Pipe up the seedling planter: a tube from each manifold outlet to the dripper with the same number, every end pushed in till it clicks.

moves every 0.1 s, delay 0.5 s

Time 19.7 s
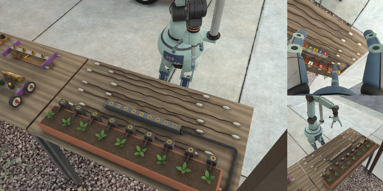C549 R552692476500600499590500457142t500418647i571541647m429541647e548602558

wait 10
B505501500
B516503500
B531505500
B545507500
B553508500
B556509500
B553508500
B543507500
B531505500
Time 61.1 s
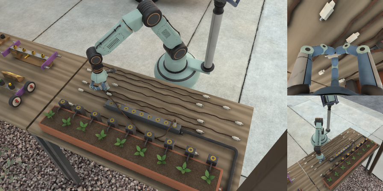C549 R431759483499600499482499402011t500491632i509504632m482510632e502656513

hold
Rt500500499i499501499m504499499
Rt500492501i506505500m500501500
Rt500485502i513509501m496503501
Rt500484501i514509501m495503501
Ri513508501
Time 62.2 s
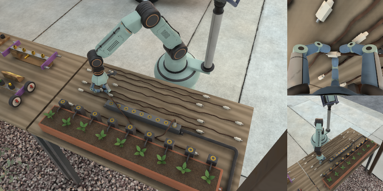C549 R431762483499600499481499402031t500477632i520511632m478512633e501657512

Rt500502500i499500500
Ri499499500
R500499500i498499500
Rt500501500i498499500
R500495500i498499500
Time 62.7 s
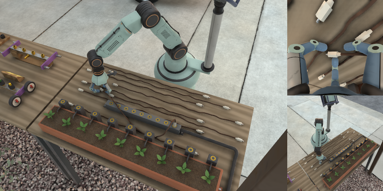C549 R431762483499600499481499402042t500471632i527516633m477513633e501657512

R500490500i498499500
R499488499503498499500
R499488498506494499500i499499500
R500490497509491499500
R501493496511489499500
R501495496512487500500
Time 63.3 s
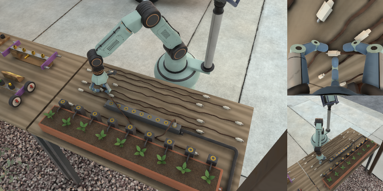C549 R431761483499600499481499402039t500473632i525515633m477513633e502656512

R501496495512487500500
R502497495512488501500
R502497494512488502500
R502497494512487502500
R503498494512487502500
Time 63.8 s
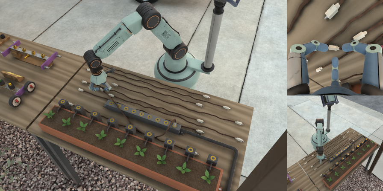C549 R431755482500599514496514401038t500473632i524514632m477513633e501657510

R503499493512488503500
R503498493512488504500
R503498494511488504500
R503498494511488505500
R502499496508491504500
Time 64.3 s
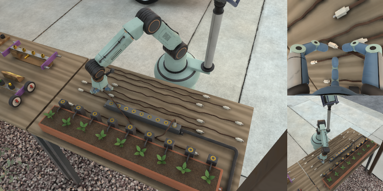C549 R432753480493593535519536409038t500473632i524513632m477513633e501660504

R501500498
hold
hold
R500501500t500501500i499500500m501499500
R499504503499498499500t500505500i496498500m505497500
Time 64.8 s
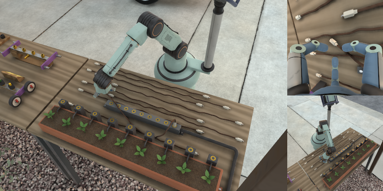C549 R433752477477583551534556425038t500473632i524513632m477513633e504662498

R498507506498496499500
R497508507498496499500t500504500i496497500m505497500
R497508506498496499500t500503500i496497500
R497508505497496499500t500503500
R498508506497496498500t500498500i499500500m501500499
R498508507498496498500t500504497i493496495m508496495
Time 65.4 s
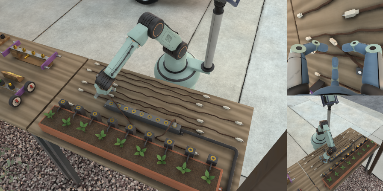C549 R433753477475582551537557426035t500474632i523513632m478512633e504662498

R497507506498496499500t500499500i499500500m501500500
R497508505t500506498i493496496m507496496
R497509504499499500500t500510495i488493492m511493492
R498509502t500500501i502501502m497502502
R500508501i506504504m493504504
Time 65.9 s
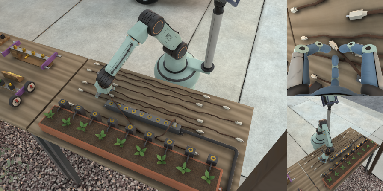C549 R431758480474585545543552427024t500479632i518510633m483510633e505660501

Rt500495505i507505505m492505505
R500503500t500496504m493504504
Rm494505503
Rt500498503i503502502
Rm496504502
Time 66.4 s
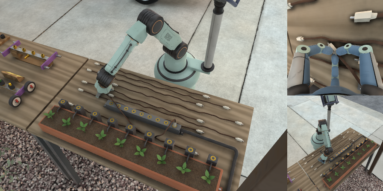C549 R430762483472586542547550427010t500485629i511506629m490506629e504660501

hold
hold
Rt500500501i503502502
Rm497504502
Rt500501500i503503501
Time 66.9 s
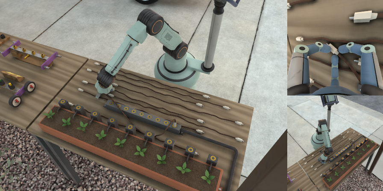C549 R430762483472586542547550427022t500480633i516509632m483509632e504660501

hold
Rt500502500
Ri502503502
Rt500502500m498504503
hold
Ri499500502m501501502
Rt500500499i496498500m504499500
Rm505498500
R500505500i495498500m505498500
Ri496498500m505498500
Ri496498500m505498500
Rt500500501i496498500m505498500
Ri499500500m501500500
Rt500504499i496499497m504499497
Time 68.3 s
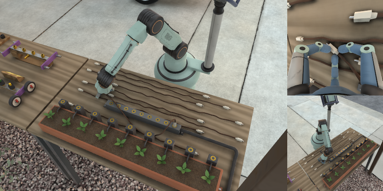C549 R430762483472587542547550427019t500480632i515508632m485508633e504660501

Rt500505498i495498496m505498496
Ri495498497
R500501500t500504499
R499498501
R499493501
R500488500t500503500i494497496m507497496
R501485499i493497496m508497496
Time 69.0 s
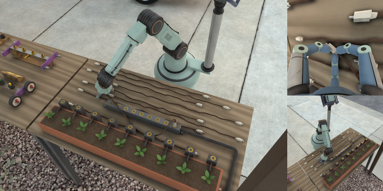C549 R430763483472586542547550427013t500480631i511506632m489505633e504661501

R500485499t500503499i492497495m509497495
R500490500t500504499i490496494m509496494
Rm510496493
hold
Rt500504499i489496493
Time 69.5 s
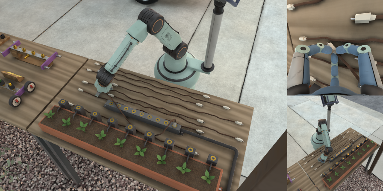C549 R430759483473586542547550427010t500484631i511505632m490504632e505660502

R500499500
R501493499500500499500t500503499
R502484498499501499500
R506475495497504498500
R512468491495506497500
R516461487493508496500
